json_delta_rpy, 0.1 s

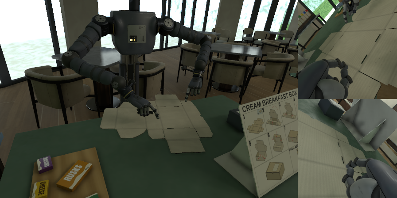R 599 -88 814, 17 15 -97, 68 70 23, 0, tips 33 78 94, 29 109 121, 5 41 64, -10 37 59, -22 37 55. L 454 258 816, 10 -8 -99, -73 68 -13, 0, tips 32 -78 94, 28 -110 121, 5 -40 64, -10 -37 59, -22 -37 54. Base. Camera 1348 -348 1311, -84 31 -44, 33 94 3

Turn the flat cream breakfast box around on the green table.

{"right": {"position": {"x": -21.4, "y": 5.0, "z": 2.0}, "rotation": {"roll": -0.7, "pitch": 0.5, "yaw": 2.4}}, "left": {"position": {"x": 21.5, "y": -7.5, "z": 1.2}, "rotation": {"roll": -0.8, "pitch": -0.9, "yaw": 2.2}}}
